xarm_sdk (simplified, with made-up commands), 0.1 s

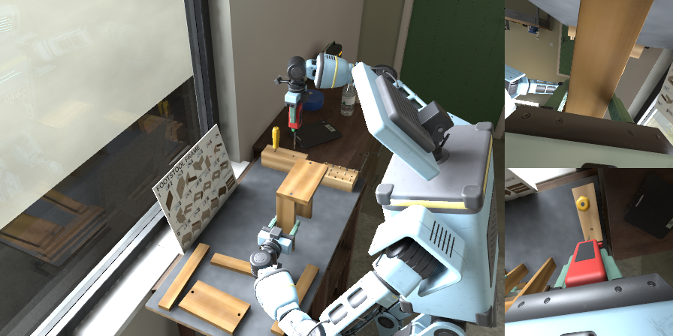R 594 -354 1123, -1 1 -100, 1 -100 -1, 42. L 454 50 970, 1 -100 2, 100 1 0, 64. Base. Camera 37 1062 2078, 37 -69 -62, -89 -45 -4
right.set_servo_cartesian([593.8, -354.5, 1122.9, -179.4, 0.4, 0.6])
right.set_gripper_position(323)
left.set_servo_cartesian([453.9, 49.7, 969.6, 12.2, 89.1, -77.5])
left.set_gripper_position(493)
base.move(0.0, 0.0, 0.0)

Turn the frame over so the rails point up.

right.set_servo_cartesian([598.2, -364.7, 1098.9, -179.8, 0.0, 0.1])
right.set_gripper_position(245)
left.set_servo_cartesian([453.5, 49.6, 968.6, 22.3, 89.3, -67.5])
left.set_gripper_position(416)
base.move(0.0, 0.1, 0.0)
